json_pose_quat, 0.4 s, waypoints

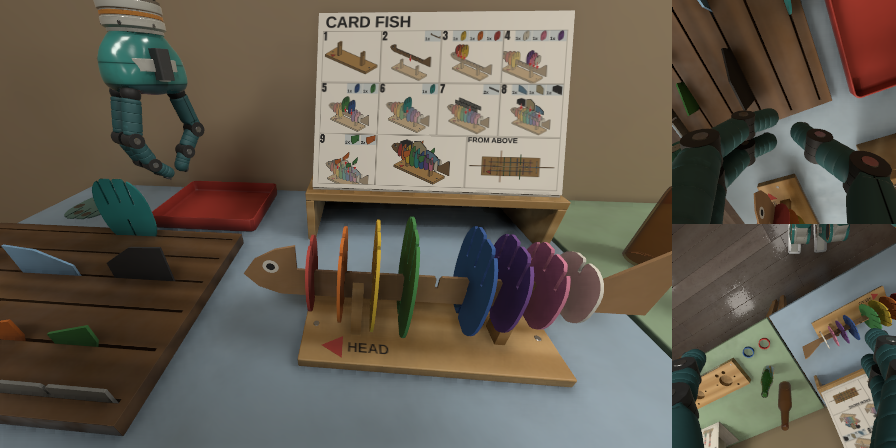R 316 -196 485, 0 0 -100, 0 100 0, 126, tips 0 -75 146, 12 74 147, -12 74 147. L 373 430 156, -7 0 -100, 100 2 -7, 10, tips 0 14 145, 12 -13 146, -12 -13 147. Base. Head 32 32. Camera 184 47 284, 72 44 -53, 52 -85 0
{"right": {"position": [0.316, -0.196, 0.485], "rotation": [0.002, 0.001, 1.000, 0.000], "gripper": 0.126, "thumb": [0.000, -0.075, 0.146], "index": [0.012, 0.074, 0.147], "middle": [-0.012, 0.074, 0.147]}, "left": {"position": [0.373, 0.430, 0.156], "rotation": [0.023, -0.699, -0.714, 0.023], "gripper": 0.010, "thumb": [0.000, 0.014, 0.145], "index": [0.012, -0.013, 0.146], "middle": [-0.012, -0.013, 0.147]}, "base": [0.000, 0.000, 0.000], "head": [0.552, 0.560]}

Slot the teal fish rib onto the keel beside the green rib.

{"right": {"position": [0.317, -0.196, 0.484]}, "left": {"position": [0.348, 0.577, 0.141], "rotation": [0.013, -0.527, -0.849, 0.025]}, "head": [0.550, 0.558]}
